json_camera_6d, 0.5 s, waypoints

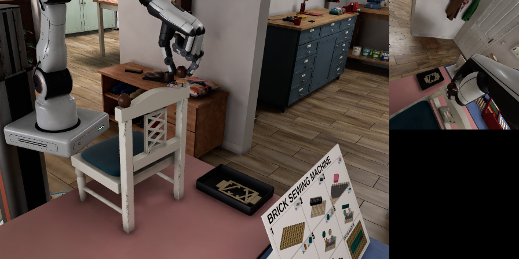R -35 -166 1005, -5 90 43, 99 9 -6, 12, tips 21 43 176, 22 88 177, 10 64 89, -14 61 80, -31 59 72. Base. Camera 1460, 5 -90 -44
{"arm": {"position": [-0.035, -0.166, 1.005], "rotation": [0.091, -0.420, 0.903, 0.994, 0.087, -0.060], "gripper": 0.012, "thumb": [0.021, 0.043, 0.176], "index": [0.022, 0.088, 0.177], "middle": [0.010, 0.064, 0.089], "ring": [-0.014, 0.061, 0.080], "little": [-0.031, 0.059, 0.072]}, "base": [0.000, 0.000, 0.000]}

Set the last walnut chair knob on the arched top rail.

{"arm": {"position": [-0.029, -0.163, 1.004], "rotation": [0.091, -0.418, 0.904, 0.995, 0.078, -0.064], "gripper": 0.000, "thumb": [0.023, 0.057, 0.172], "index": [0.024, 0.075, 0.174], "middle": [0.010, 0.064, 0.089], "ring": [-0.015, 0.060, 0.080], "little": [-0.031, 0.059, 0.072]}, "base": [0.000, 0.000, 0.000]}
